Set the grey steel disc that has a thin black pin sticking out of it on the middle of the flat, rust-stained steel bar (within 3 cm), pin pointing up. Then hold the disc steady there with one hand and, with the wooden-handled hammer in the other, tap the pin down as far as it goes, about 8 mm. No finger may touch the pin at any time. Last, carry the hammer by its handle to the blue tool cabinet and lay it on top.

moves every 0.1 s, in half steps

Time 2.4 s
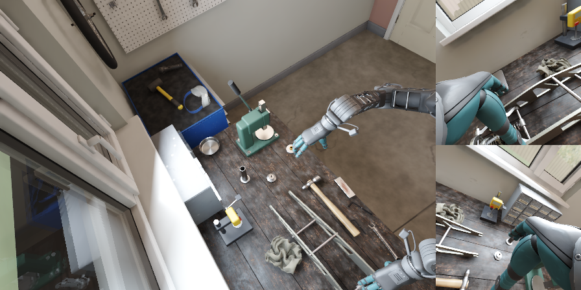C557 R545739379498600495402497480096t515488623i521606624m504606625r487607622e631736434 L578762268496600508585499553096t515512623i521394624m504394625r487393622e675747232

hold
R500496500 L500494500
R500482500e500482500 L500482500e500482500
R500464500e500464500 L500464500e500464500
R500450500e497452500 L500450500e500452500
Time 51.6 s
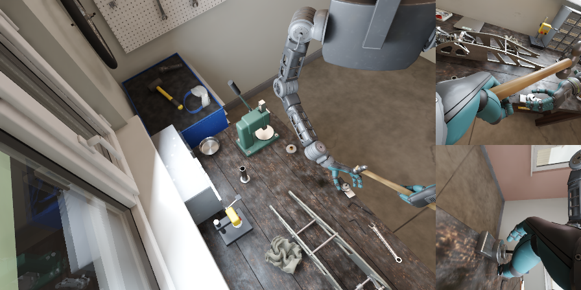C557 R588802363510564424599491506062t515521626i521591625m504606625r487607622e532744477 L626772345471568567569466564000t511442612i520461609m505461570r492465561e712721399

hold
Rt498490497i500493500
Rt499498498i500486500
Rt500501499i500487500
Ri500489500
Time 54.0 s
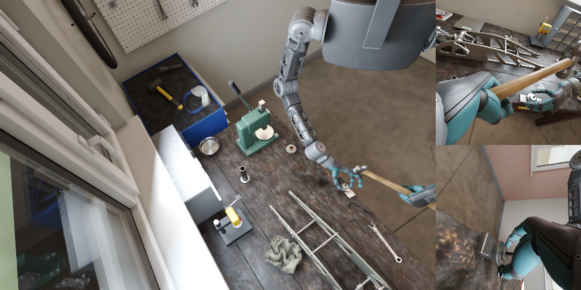C557 R589802363510564424599492506053t514521624i520573625m504606625r487607622e533744477 L626772346471568567569466564000t511442612i520461609m505461570r492465561e712721399

hold
hold
hold
Rt501504500i500496500
hold
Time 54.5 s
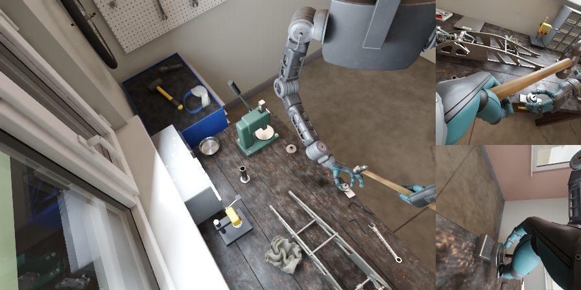C557 R590803363510564424599491506050t515523624i521571625m504606625r487607622e533744477 L626772345471568567569466564000t511442612i520461609m505461570r492465561e712721399

hold
R501500499t500501500
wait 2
Ri499500500
Rt501503500
Rt502505499
Rt503506498
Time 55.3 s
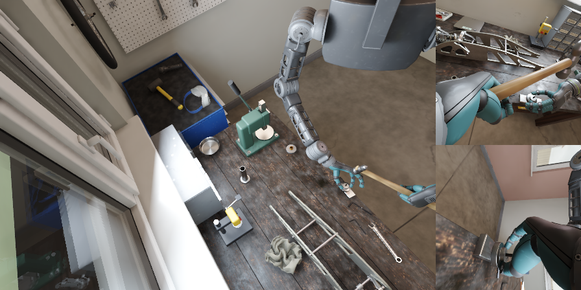C557 R590803363510565424599491506046t516527624i520569625m504606625r487607622e533744477 L626772345471568567569466564000t511442612i520461609m505461570r492465561e712721399

hold
Rt502502499i501500500
Rt501501500
hold
Rt500501498i500502500
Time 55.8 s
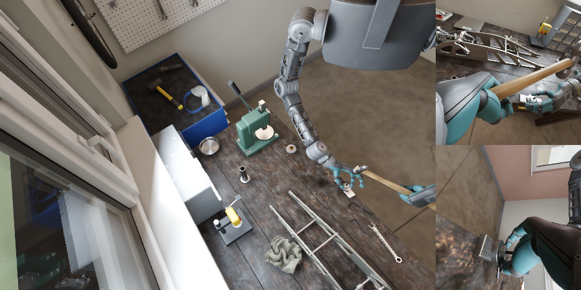C557 R590802363510564424599491506043t518529623i521569625m504606625r487607622e533744477 L626772345471568567569466564000t511442612i520461609m505461570r492465561e712721399

Rt500498498i499503500
Rt499496498i498504500
Rt499495500i499501500
Rt498496502i500499500
Rt498497503
Ri501499500
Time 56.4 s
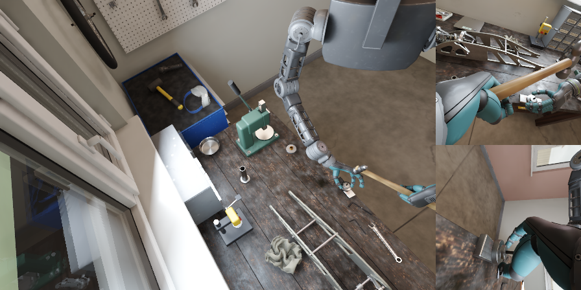C557 R590803363510565424599491506050t516524623i520571625m504606625r487607622e533744477 L626772346471568567569466564000t511442612i520461609m505461570r492465561e712721399

hold
hold
hold
R499504499500500497500
R497508500501500493500
hold
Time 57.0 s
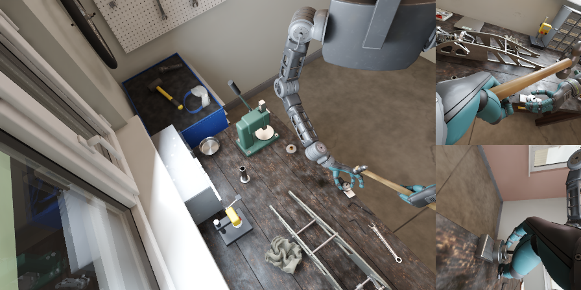C557 R590803363512565425599488506051t515523624i521571625m504606625r487607622e533744476 L626772345471568567569466564000t511442612i520461609m505461570r492465561e712721399

hold
R500504500i501500500
hold
Ri502500500
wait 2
R500500500
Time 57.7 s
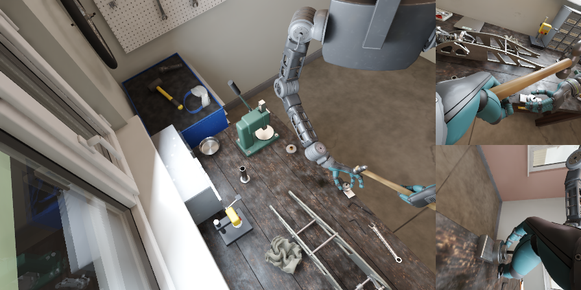C557 R590803363512564425599488506051t515523624i522570625m504606625r487607622e533744476 L626772345471568567569466564000t511442612i520461609m505461570r492465561e712721399

R501498501i500501500
R499498501i499502501
R496498501i498503501
R493498499
R494500497i499500500
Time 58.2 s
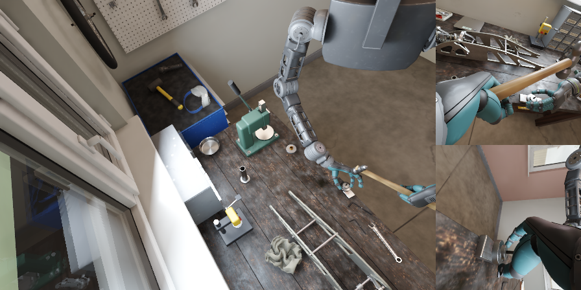C557 R589803363512565425599488506052t515523624i520573626m504606625r487607622e533744477 L626772346471568567569466564000t511442612i520461609m505461570r492465561e712721399

Ri500499499
R499500499i501498499
R501500499
R503500500
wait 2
R500502500
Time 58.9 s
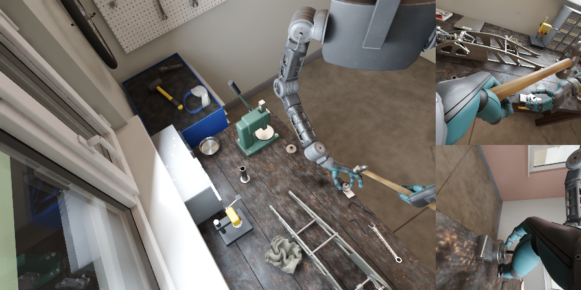C557 R589803363512565425599488506051t515523624i521571625m504606625r487607622e533744476 L626772346471568567569466564000t511442612i520461609m505461570r492465561e712721399

R500506500
hold
hold
Ri501500501
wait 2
R500500500i501501501
R500496500
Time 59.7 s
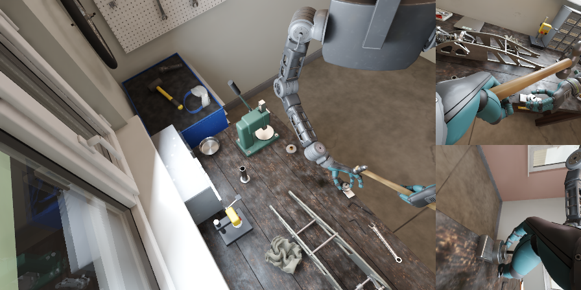C557 R589803363512565425599488506051t515523624i521571626m504606625r487607622e533744476 L626772345471568567569466564000t511442612i520461609m505461570r492465561e712721399

R501496504i500502500
R504498507
R504500507i499501499
R503500506i499499499
R501502504
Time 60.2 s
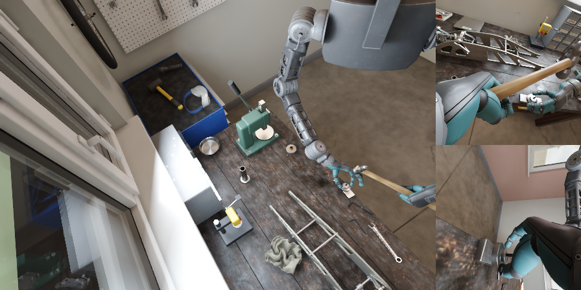C557 R590803365512565425599488506051t515523624i521572625m504606625r487607622e533744478 L626772345471568567569466564000t511442612i520461609m505461570r492465561e712721399

Ri500499500
R500504500
R499506499t500499500
Rt501499501
hold
Ri501500500
hold
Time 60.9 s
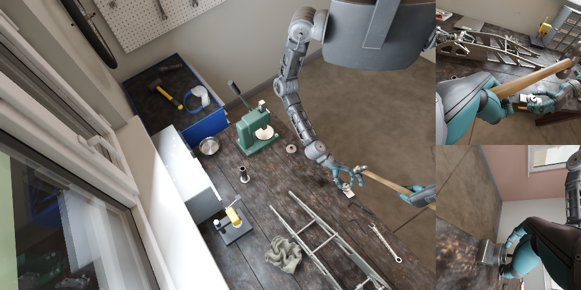C557 R590803365512565425599488506052t514522625i521571625m504606625r487607622e533744478 L626772345471568567569466564000t511442612i520461609m505461570r492465561e712721399

L499518499494500500500
Ri501499500 L497628494462504487500
L497706497439508479500
L501560510484504496500
L506370508535496518500r498497498
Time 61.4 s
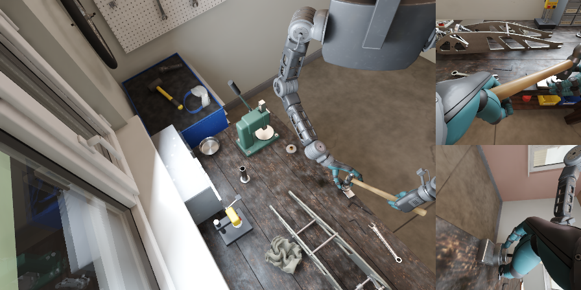C557 R589803365512565425599488506053t514521625i522572625m504606625r487607622e533744478 L625796346479583552568475568000t511443612i520461609m505462570r492465561e708726404

L507444487510498507500r497498498
Ri499499500 L497622494465506487500r497498498
Ri498500500 L492550514493502499500r497498497
L503372508538496518500r499498497
Ri499498500 L510444484508498506500r501497497
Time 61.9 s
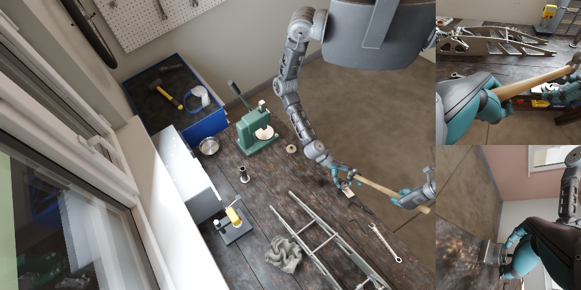C557 R589803365512565425599488506053t513521625i520572625m504606625r487607622e533744478 L626784346475577558568471567000t511442612i520461609m505462570r488465560e711724402

Ri500498500 L497622492463506486500
Ri501500500 L492552517493502499500r502497498
L503374511538496518500r502497498
R507500493i503499499 L510442484510498507500r502496499
Ri503499499 L497620492465506487500r502496499
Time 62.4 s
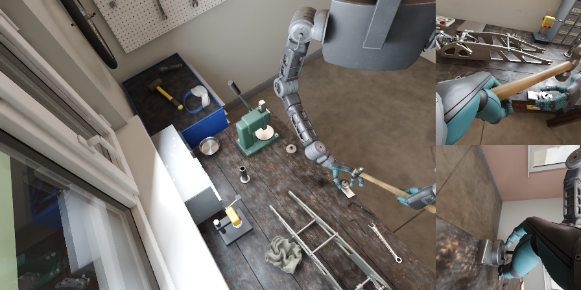C557 R590803364512564424599488506053t515521625i521571625m504606625r487607622e533744478 L627782343475578557568472568000t511442611i520462609m505461570r491465560e711723402

Ri501500500 L490552516493502499500
Rt501500500i499500500 L503354511545494520500r500497498
Ri497498501 L516312490548494523500
L507410499
Ri499500500
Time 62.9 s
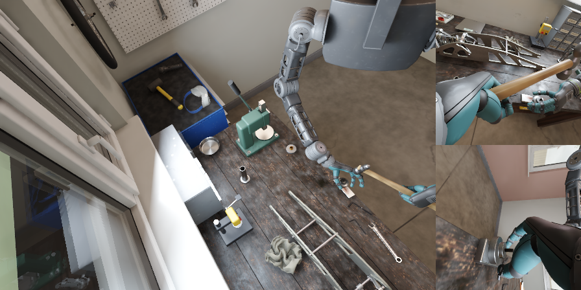C557 R590803364512565425599488506052t516521625i520571626m504606625r487607622e533744477 L627772346471569566569467565000t511442611i520461609m505461570r492465561e713721400

Ri501500500
hold
hold
L499498499
hold
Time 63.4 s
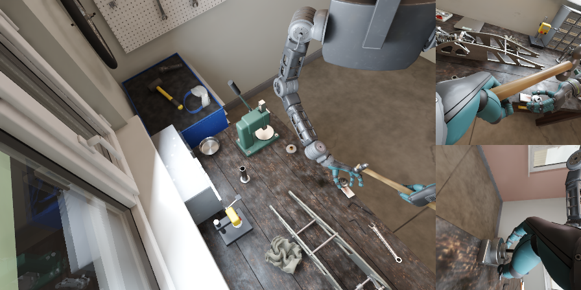C557 R590804365512565425599488506052t516521625i521571626m504606625r487607622e533744478 L626772346471569567569467564000t511442611i520461609m505461570r492465561e712721400

L500496497
hold
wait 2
Rt499492499i500509499
hold
Ri500508500
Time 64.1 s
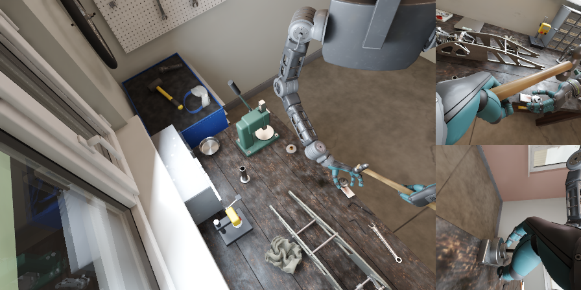C557 R590804365512565425599488506061t515516624i521577625m504606625r487607622e533744478 L626771346471569567569467564000t511442611i520461609m505461570r492465561e712721400

hold
hold
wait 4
R499498510
R496496521
R493498533
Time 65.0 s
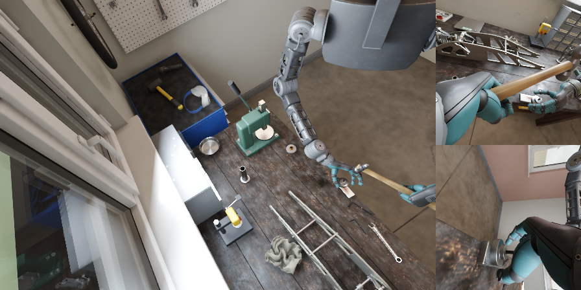C557 R589803367512565425599488506065t515513624i521580626m504606625r487607622e532744480 L626771346471569567569467564000t511442611i520461609m505461570r492465561e712721400

R492502531
R494508523
R497510511
R500512503
R500512500
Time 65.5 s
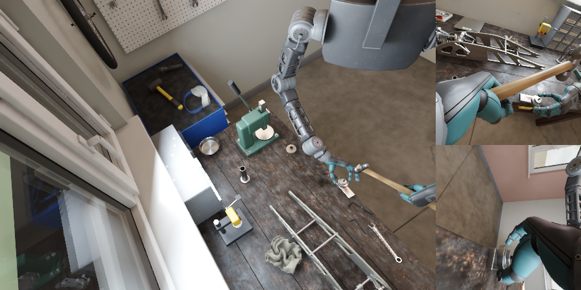C557 R588805372512565425599488506065t515513624i521580626m504606625r487607622e531744484 L626771346471569567569467564000t511442611i520461609m505461570r492465561e712721400

hold
R500504500
Rt501500501
hold
Rt501498501i500493500
Rt503510500
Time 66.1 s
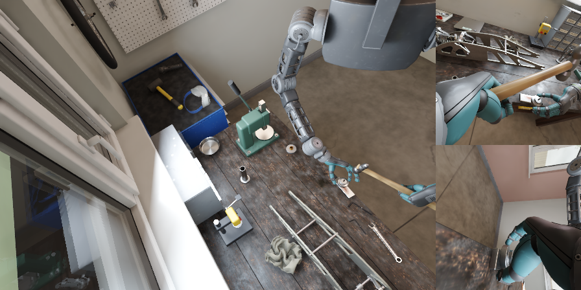C557 R588806372512565425599488506065t514512625i521577626m504606625r487607622e531744483 L626771346471569567569467564000t511442611i520461609m505461570r492465561e712721400

Rt504515499
Rt503514499
Ri499496499
Ri499495499
Rt503507499i499493498
Ri500493498
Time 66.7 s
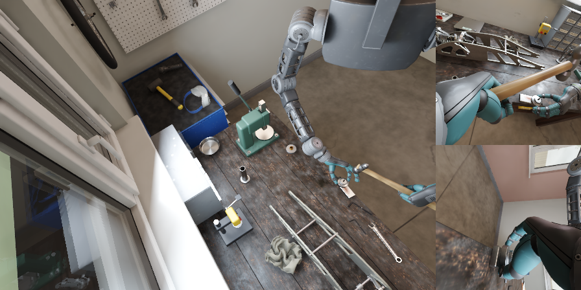C557 R588806372512565425599489506056t515519625i521575625m504606625r487607622e531744484 L626771346471569567569467564000t511442611i520461609m505461570r492465561e712721400

Ri500492498
Ri500492499
Ri500493500
Ri500493501
Ri500494501
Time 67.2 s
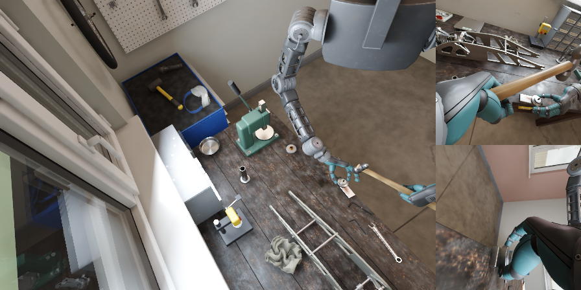C557 R588806372512565425599488506056t515519625i521573626m504606625r487607622e531744484 L626771346471569567569467564000t511442611i520461609m505461570r492465561e712721400

R501500499
R503500492i499495499
R503500483
R504500476
R504500473
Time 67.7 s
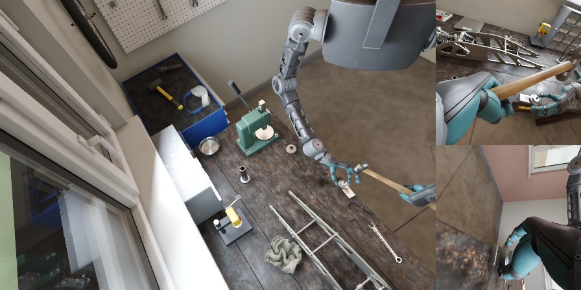C557 R589806369512565425599488506056t516519625i521574626m504606625r487607622e532744481 L626771346471569567569467564000t511442611i520461609m505461570r492465561e712721400

R503500477
R501502484
R500502492
R499504496
hold
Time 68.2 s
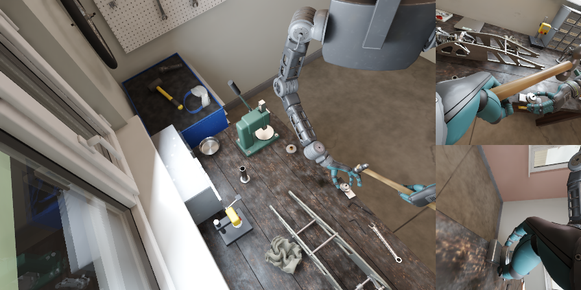C557 R589806366512565425599488506055t516520625i520574626m504606625r487607622e533744478 L626771346471569567569467564000t511442611i520461609m505461570r492465561e712721400

hold
Ri501501499
Ri502504499
Ri502505499 L497520497496500501500
Ri502501498 L491632489466502489500
